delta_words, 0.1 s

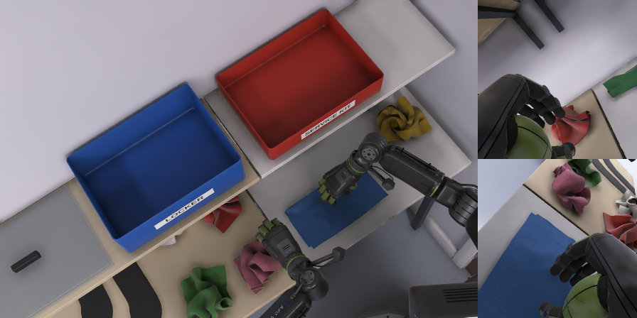R 113 1870 621, 0 100 0, -85 0 -53, 35, tips 15 22 124, 21 72 125, 4 72 125, -13 73 122, -28 74 109. L -68 1759 483, -26 88 39, 48 47 -74, 31, tips 15 -23 124, 21 -70 125, 4 -70 125, -13 -71 122, -28 -72 109. Base. Camera 1932, -9 92 37, 100 10 0

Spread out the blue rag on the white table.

R left 6 down 18 near 7 ccw 3 open 1t500500500i500500500m500500500r500500500l500500500 L right 0 open 1t500500500i500500500m500500500r500500500l500500500
